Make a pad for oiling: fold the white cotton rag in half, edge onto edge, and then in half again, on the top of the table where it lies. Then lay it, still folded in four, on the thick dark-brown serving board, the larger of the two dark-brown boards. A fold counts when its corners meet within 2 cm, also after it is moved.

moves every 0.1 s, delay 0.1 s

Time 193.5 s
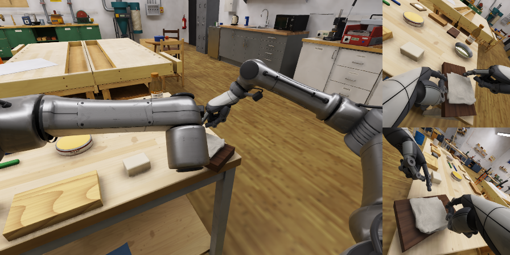C532 R525595402500600500400500504000t527586602i531619631m505544570r489540563e606561340 L512593367562558552578459453000t527415602i531382631m505456570r489460564e423533301

R504498504 L496499518495499514500
L496503520495499513500
R499499499500500500500 L496505522495500512500
L497506522496500511500
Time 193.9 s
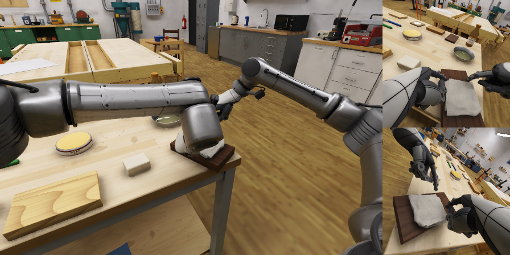C532 R526595404500600500400500504000t527586602i531619631m505544570r489540563e606561340 L510594376549574547585471457000t527415602i531382631m505456570r489460564e433531303

L498505519498499509500
R500498498 L499503513499499506500
L499501506499500503500
L498499501500500501500
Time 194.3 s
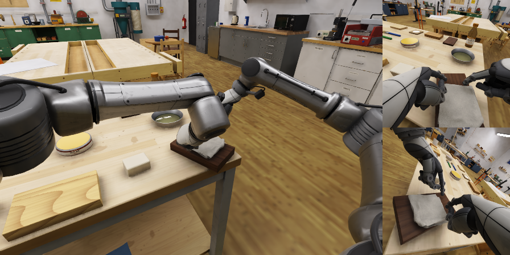C532 R526595403500600500400500504000t527586602i531619631m505544570r489540563e606561340 L509597382541580545588478458000t527415602i531382631m505456570r489460564e440532303

L499499498
hold
hold
R500501499 L501501498
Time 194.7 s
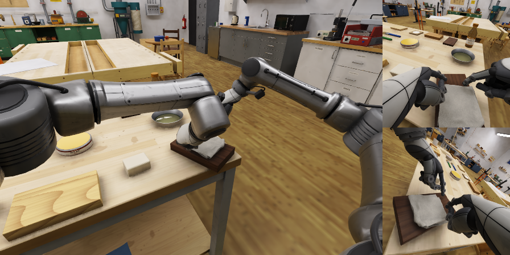C532 R526595403500600500400500504000t527586602i531619631m505544570r489540563e606561340 L509597382541580545588479458000t527415602i531382631m505456570r489460564e440533303

R499502499 L503504498
R499504499 L503506498
R500505499 L503507497
R501506498 L502506498
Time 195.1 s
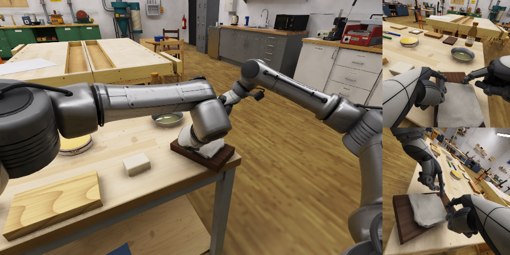C532 R526597404500600500400500504000t527586602i531619631m505544570r489540563e606561340 L510599382541580545588479458000t527415602i531382631m505456570r489460564e441534304

R500506498 L500504498
R500504499 L499503499
R500503499 L499503499
R500502499
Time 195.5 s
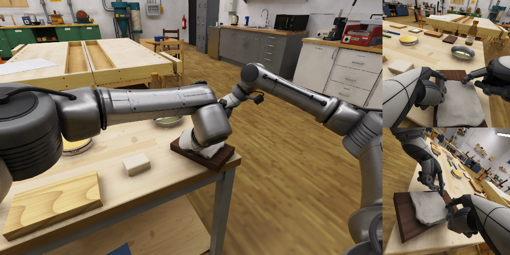C532 R526600404500600500400500504000t527586602i531619631m505544570r489540563e606563339 L510601382540580545588479458000t527415602i532382631m505456570r489460564e442535304

R500503500
R501503501 Li499499499
R502502502
R502500503 Li498499499
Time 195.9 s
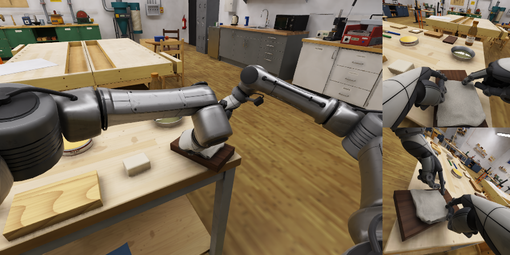C532 R527601405500600500400500504000t527586602i531619631m505544570r489540563e606564340 L510601382540580545588480458000t527415602i532382631m505456570r489460564e442535304

R502499504
R503499504 Li498500500
R503499504
R503498504 Li497501501
